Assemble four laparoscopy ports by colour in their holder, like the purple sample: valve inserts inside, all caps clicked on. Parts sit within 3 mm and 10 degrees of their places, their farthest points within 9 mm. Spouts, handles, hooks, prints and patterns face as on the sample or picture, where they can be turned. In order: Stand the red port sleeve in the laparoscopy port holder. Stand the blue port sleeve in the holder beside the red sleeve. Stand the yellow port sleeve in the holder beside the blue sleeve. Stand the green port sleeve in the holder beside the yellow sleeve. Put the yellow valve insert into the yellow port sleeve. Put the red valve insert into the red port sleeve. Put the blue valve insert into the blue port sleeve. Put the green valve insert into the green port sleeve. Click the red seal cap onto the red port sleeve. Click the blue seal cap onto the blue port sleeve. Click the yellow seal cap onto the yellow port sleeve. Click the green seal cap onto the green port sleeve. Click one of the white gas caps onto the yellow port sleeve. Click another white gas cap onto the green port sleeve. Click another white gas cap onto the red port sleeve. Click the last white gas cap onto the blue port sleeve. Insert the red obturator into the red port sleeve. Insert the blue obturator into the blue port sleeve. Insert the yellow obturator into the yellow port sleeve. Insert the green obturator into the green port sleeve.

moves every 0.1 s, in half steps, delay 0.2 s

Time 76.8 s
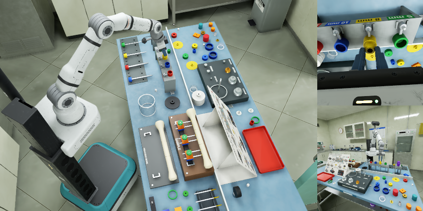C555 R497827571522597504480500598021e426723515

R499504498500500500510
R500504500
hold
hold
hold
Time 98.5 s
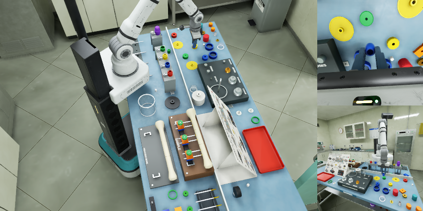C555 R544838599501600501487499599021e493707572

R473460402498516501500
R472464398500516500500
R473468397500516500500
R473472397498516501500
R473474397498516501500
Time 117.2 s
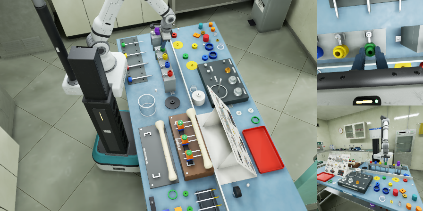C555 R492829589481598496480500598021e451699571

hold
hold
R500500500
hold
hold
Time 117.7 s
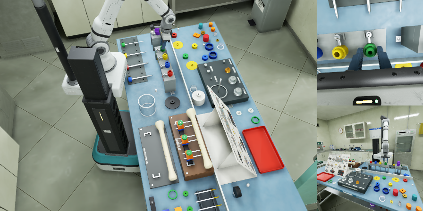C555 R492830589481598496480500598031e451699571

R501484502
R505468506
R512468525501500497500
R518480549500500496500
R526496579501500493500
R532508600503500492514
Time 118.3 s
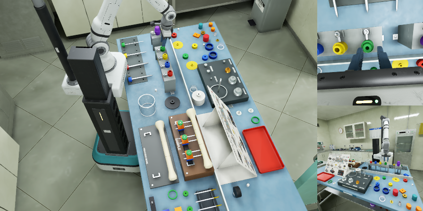C555 R494824594482598496480500598031e449698572

R534520608503500492500
R537528609502500490500
R536536607504500489500
R535542606504500489500
R533550602504500489500
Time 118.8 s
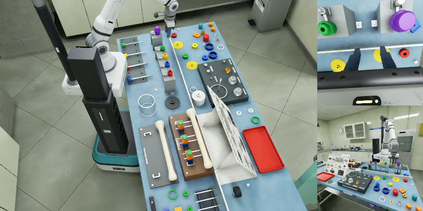C555 R502828618489599497480501598045e453704583

R532556600502500490500
R530560597503500492500
R529564590503500492500
R526570574503500492500
R519570555504500494500
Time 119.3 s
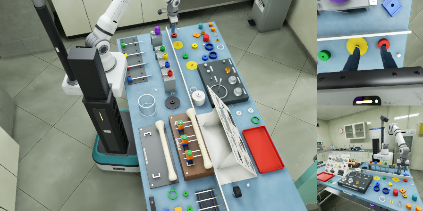C555 R511844646497600499480500598045e461722603

R511556530
R504536512
R501516502
hold
hold
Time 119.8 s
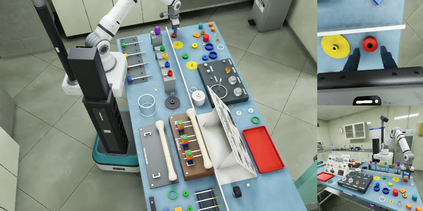C555 R514856654500600500480500598045e465732609

hold
R499510498
R499522498
R499534498
R500536500
R500530500
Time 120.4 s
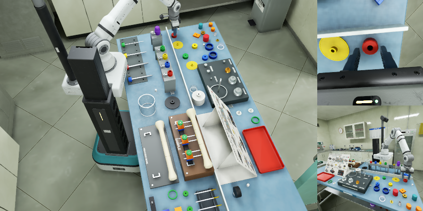C555 R514860654500600501480499598045e466735610

R500518500
R500510500
hold
R500502500
R499500498500500500460
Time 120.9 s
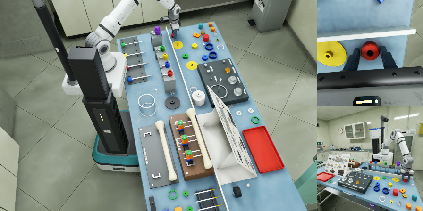C555 R514865654500600500480500598045e467738612

R499500498500500500460
R500500500500500500460
R500500500500500500461
hold
hold
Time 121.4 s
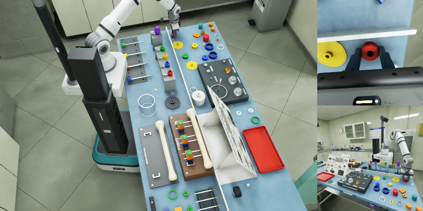C555 R514865654500600500480500598038e467738612

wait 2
R500484500
R501462497
R500434491
R498416479
R497410454
R495416431
R494430411
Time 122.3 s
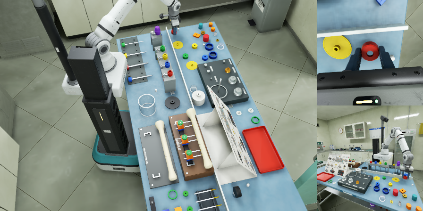C555 R513851651500600501480499598038e463726605

R492442403
R491452397
R492454394
R494458394
R494462394
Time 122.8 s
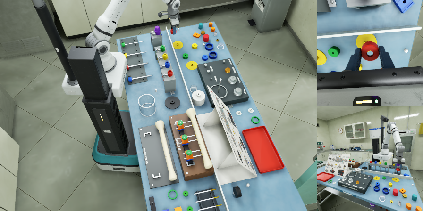C555 R511835627500600501480499598038e457709588

R491466393
R490468391
R492470390
R492472390
R492474390
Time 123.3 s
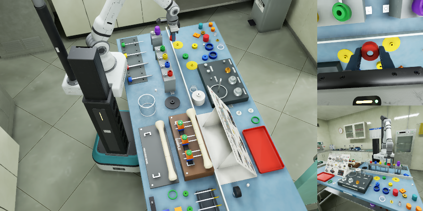C555 R509826600500600501480499598038e451699572

R492476390
R491476388
R493478387
R493478387
R492480390
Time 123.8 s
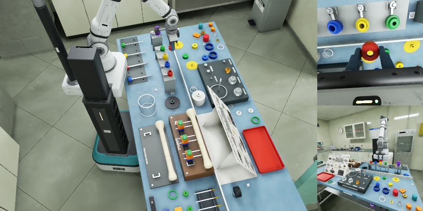C555 R507819571500600501480499598038e444693558

R492482390
R493484392
R494498407
R496514428
R498526461
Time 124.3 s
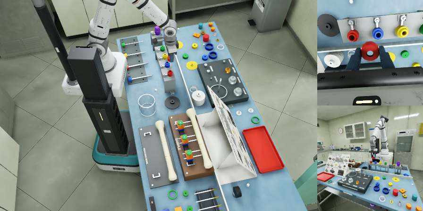C555 R505815543500600501480499598038e439691547

R501526484
R500516496
hold
R500500500
hold
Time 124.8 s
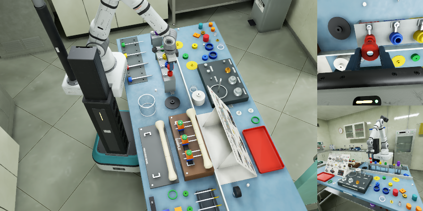C555 R504820535500600500480500598038e443693545

hold
hold
R497520499
R496538500
R496542500
R498530501
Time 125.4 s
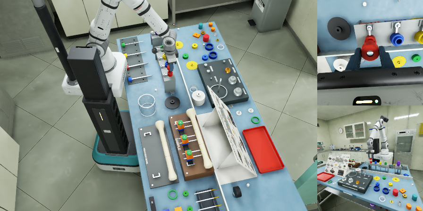C555 R504823535500600500480500598038e445694544

R498518501
R498510501
R500506500
R500506500
R500504500
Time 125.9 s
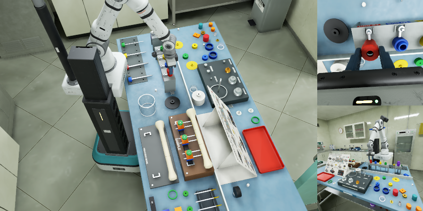C555 R504828536500600500480500598038e449696544

R500504500
R500504500
R500506500
hold
hold
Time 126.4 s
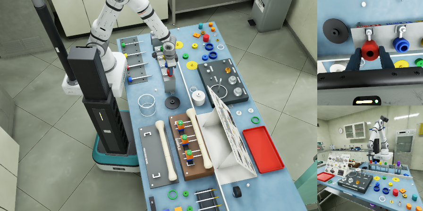C555 R504830535500600500480500598038e450696544

hold
R500506500
R500512500
R500514500
R500514500
R500516500
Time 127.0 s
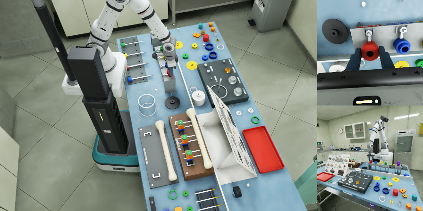C555 R504831535500600500480500598038e451697544

R500514500
R500506500
R500498500
R500492500
R500486500
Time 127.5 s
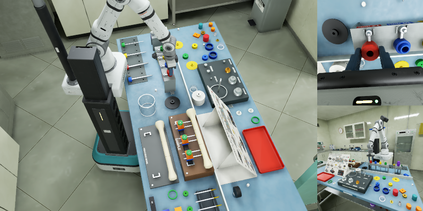C555 R504831535500600500480500598038e451697544

R500488500
hold
R500498500
R500498500
hold
hold
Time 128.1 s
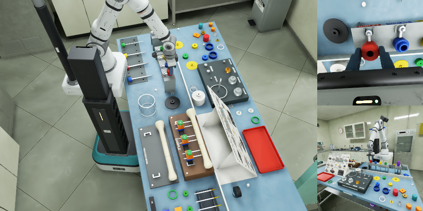C555 R504829535500600500480500598038e449696544

R500504500
R500510500
R500510500
R500506500500500500510
hold
R500502500
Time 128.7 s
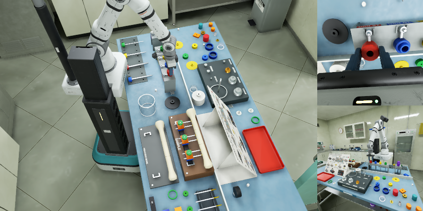C555 R504830535500600500480500598038e450697544

hold
hold
hold
R498482501
R501466502
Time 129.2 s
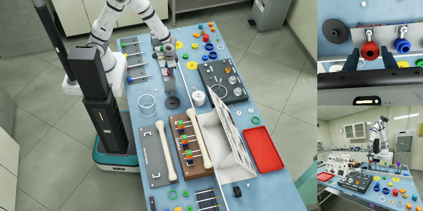C555 R504831535500600500480500598048e451697544

R510460511
R525466523
R546482544
R564496562500500500496
R574510573
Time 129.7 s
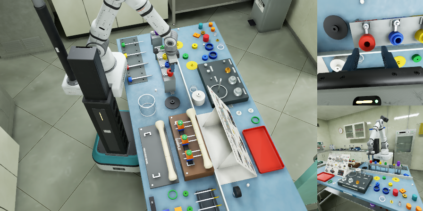C555 R508823540500600500480500598048e448695546

R579516577
R581520578
R581524578
R579528577
R578532575
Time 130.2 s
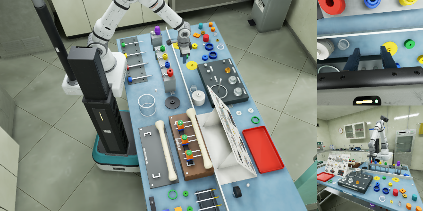C555 R529827559500600500480500598044e462704555

R577538573
R576542572
R573546571
R573548571
R571552570
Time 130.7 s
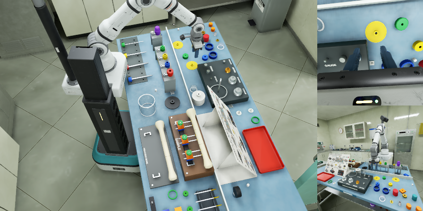C555 R548837578500600500480500598044e478720565

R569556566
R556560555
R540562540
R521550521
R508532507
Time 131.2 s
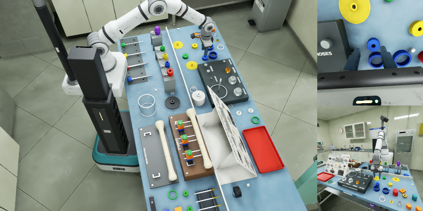C555 R563850593500600500480500598044e488737573

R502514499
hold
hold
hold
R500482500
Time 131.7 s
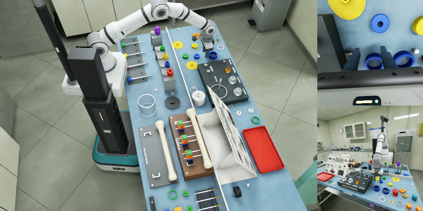C555 R565856595500600500480500598044e491745575

R500462500500498500503
R495436503500494500500
R488424504500488500500
R479430506500478500500
R470452508500470500500
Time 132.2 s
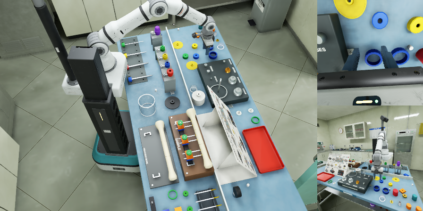C555 R564847595500600500477500597047e489740575

R465482511500464500500
R465504511500462500500
R463530512500462500500
R464548509500462500500
R470564508498470501500
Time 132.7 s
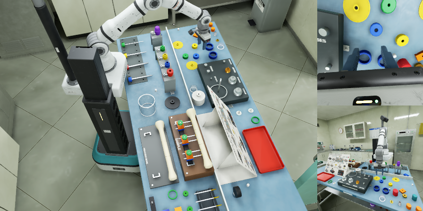C555 R555841597501600501448500585047e482729575

R480568505498478501500
R490556503500488500500
R496536500
R497514499
R498504501
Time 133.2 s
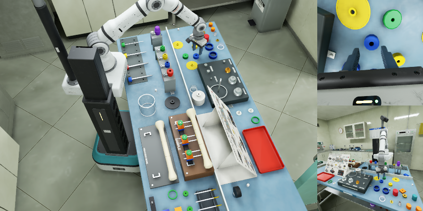C555 R551855599501600500434500575047e485734578

hold
R500500500
R500502500
R497510499
R496520500
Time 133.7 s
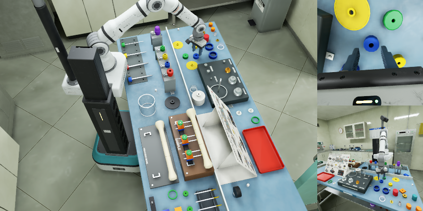C555 R551856599501600500434500575047e485735578

R496532500
R498538501
R498532501
R498518501
R500508500
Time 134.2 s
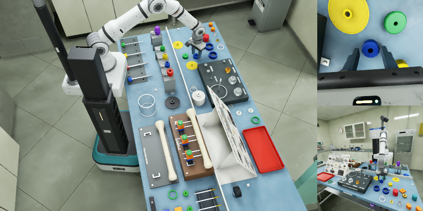C555 R550863599501600500434500575047e487739579

hold
R500502500
R500500500500500500460
R500500500500500500460
R500502500500500500460
hold
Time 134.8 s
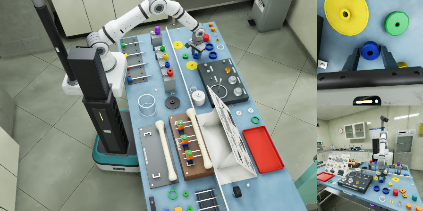C555 R550865599501600500434500575047e488740579

R500500500500500500461
hold
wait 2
R500484500
R499466498
R493438495500502500500
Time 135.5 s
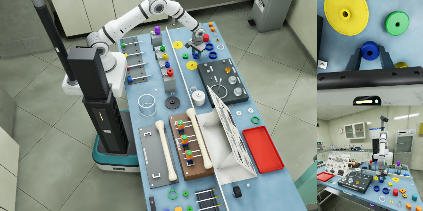C555 R550865599501600500434500575038e487740579

R487418487500504500500
R474408475500508500500
R460410464501512502500
R447420453501516502500
R438430444500518500500
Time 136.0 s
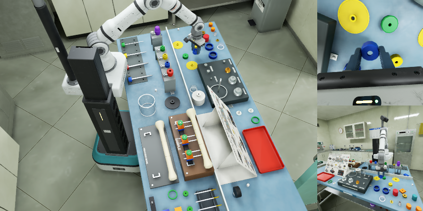C555 R546847595501600500437501578038e479724574

R432444436498520501500
R429450433498522501500
R426456432499524503500
R426458432500524500500
R426460432500522500500
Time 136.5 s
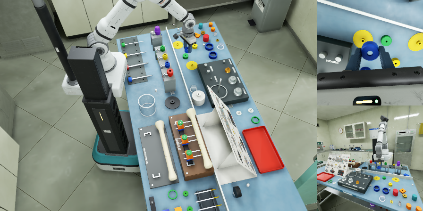C555 R529831580501600500452500587038e463706564

R426460432500522500500
R426460432499522503500
R429462433499522503500
R437472442498520501500
R451484455500516500500
